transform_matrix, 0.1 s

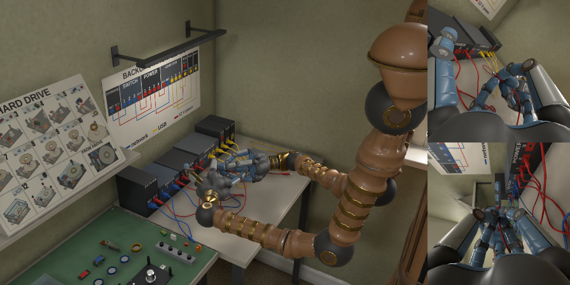R 662 -11 136, 76 65 -3, -48 53 -70, 0, tips 0 -9 179, 10 0 179, 0 11 180, -10 0 180. L 690 1 135, 43 -90 0, 0 0 100, 3, tips 0 11 162, 116 0 178, 0 -12 161, -116 0 177. Base. Camera -12 1165 1011, 45 -74 -49, -85 -52 0
right matrix: 0.440 -0.480 0.759 0.662 -0.544 0.530 0.650 -0.011 -0.714 -0.699 -0.028 0.136; gripper: 0.000; thumb: 0.000 -0.009 0.179; index: 0.010 0.000 0.179; middle: 0.000 0.011 0.180; ring: -0.010 0.000 0.180
left matrix: 0.902 0.002 0.432 0.690 0.432 0.001 -0.902 0.001 -0.003 1.000 0.000 0.135; gripper: 0.003; thumb: 0.000 0.011 0.162; index: 0.116 0.000 0.178; middle: 0.000 -0.012 0.161; ring: -0.116 0.000 0.177
base: 0.000 0.000 0.000

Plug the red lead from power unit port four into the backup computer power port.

right matrix: 0.442 -0.481 0.758 0.662 -0.543 0.529 0.652 -0.010 -0.714 -0.699 -0.027 0.136; thumb: 0.000 0.011 0.167; index: -0.018 0.000 0.160; middle: 0.000 -0.019 0.160; ring: 0.019 0.000 0.160
left matrix: 0.902 0.002 0.431 0.690 0.431 -0.001 -0.902 0.001 -0.001 1.000 -0.001 0.135; gripper: 0.005; thumb: 0.000 0.012 0.161
